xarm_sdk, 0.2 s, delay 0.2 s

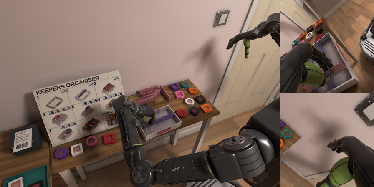R 450 -332 1077, 0 0 -100, 100 0 0, 96, tips 15 -12 123, 21 106 124, 4 106 125, -13 107 122, -28 104 102. L 443 271 858, -2 -9 -100, 16 98 -9, 0, tips 16 -40 124, 23 -54 125, 6 -54 125, -11 -42 56, -22 -42 51. Base. Camera -24 613 1621, 61 -39 -69, -54 -84 -1
right.set_servo_cartesian([450.4, -332.4, 1077.5, -179.9, 0.0, 90.0])
right.set_gripper_position(850)
right.move_thumb(14.9, -11.9, 123.1)
right.move_index(21.1, 105.6, 124.2)
right.move_middle(3.9, 106.2, 125.3)
right.move_ring(-12.6, 106.7, 121.6)
right.move_little(-28.2, 104.3, 102.2)
left.set_servo_cartesian([443.1, 271.1, 858.2, -174.8, -0.4, 170.9])
left.set_gripper_position(0)
left.move_thumb(15.5, -39.9, 123.5)
left.move_index(23.5, -53.8, 124.8)
left.move_middle(6.2, -53.6, 124.9)
left.move_ring(-10.5, -42.4, 55.8)
left.move_little(-22.0, -41.8, 51.1)
base.move(0.0, 0.0, 0.0)

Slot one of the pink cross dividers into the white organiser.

right.set_servo_cartesian([450.2, -332.3, 1077.6, -180.0, 0.0, 90.0])
left.set_servo_cartesian([441.7, 271.8, 849.3, -174.6, 1.1, 170.9])
left.move_thumb(16.4, -48.8, 120.0)
left.move_index(22.5, -49.1, 122.9)
left.move_middle(6.3, -48.8, 122.9)
left.move_ring(-10.7, -42.6, 55.5)
left.move_little(-21.6, -41.8, 51.0)
base.move(0.0, -0.1, 0.0)
